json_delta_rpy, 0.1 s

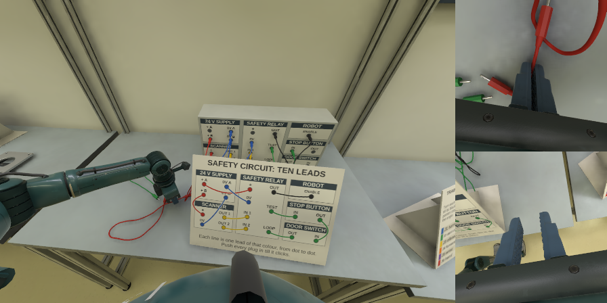R 337 -417 361, 42 0 -91, 1 -100 1, 22. L 470 246 21, 4 -4 -100, -81 -59 -1, 3. Base. Head 5 40. Camera 114 7 585, 76 6 -64, 8 -100 0

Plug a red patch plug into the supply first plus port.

{"left": {"position": {"x": -2.6, "y": 9.2, "z": 11.3}, "rotation": {"roll": 0.0, "pitch": 0.0, "yaw": -1.6}, "grip": 0.00}}
